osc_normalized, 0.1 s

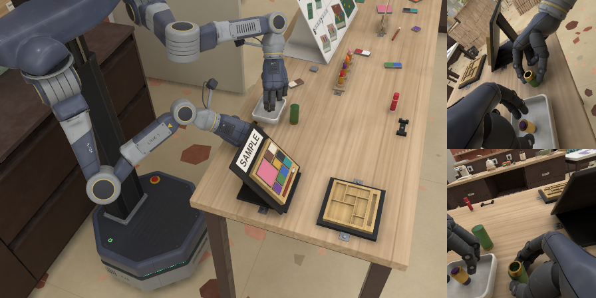R 512 65 21, 24 73 -64, 95 -31 0, 21, tips 15 28 124, 23 63 125, 6 64 125, -10 43 56, -22 42 51. L 518 172 43, 0 0 -100, -41 91 0, 31, tips 15 -24 124, 23 -70 126, 6 -70 125, -10 -41 65, -22 -39 60. Base. Camera 888 -775 896, -35 60 -72, 90 43 -8

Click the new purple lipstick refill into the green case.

[0.000, 0.000, 0.000, 0.000, 0.000, 0.000, 0.89, 0.000, 0.000, 0.000, 0.000, 0.000, 0.000, 0.000, 0.000, 0.000, 0.000, 0.000, 0.000, 0.000, 0.000, 0.000, 0.003, 0.004, 0.087, 0.000, 0.000, 0.000, 0.37, 0.000, 0.000, 0.000, 0.000, 0.000, 0.000, 0.000, 0.000, 0.000, 0.000, 0.000, 0.000, 0.000, 0.000, 0.000, 0.000, 0.000, 0.000]
